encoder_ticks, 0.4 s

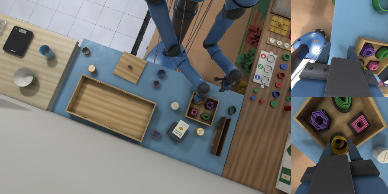R joints -47 37 62 1 -84 -5, 505 245 78, 16 20 -97, 78 -62 0, 50. L joints 32 -3 123 0 -113 52, 372 395 86, 11 6 -99, 99 -12 11, 53. Torso joints 731. Base. Camera 756 -116 1371, -15 -3 -99, -21 98 0
1515,2474,2752,2060,1087,1994,50,2407,2017,3445,2051,767,2635,53,731,0,0,2048

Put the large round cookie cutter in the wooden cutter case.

1507,2480,2738,2061,1096,2002,40,2408,2018,3444,2052,767,2635,53,731,0,0,2048
